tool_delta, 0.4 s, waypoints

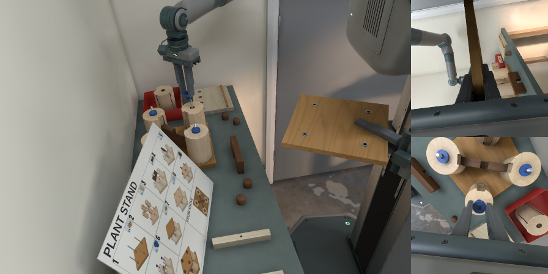R -131 556 953, 0 100 0, -79 0 61, 28. L 364 555 670, -53 0 85, 0 100 0, 15. Base. Camera 768, -7 63 77, 99 12 0

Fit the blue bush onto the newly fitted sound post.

R498500502500500499472 L500498500500500500485 B500500500
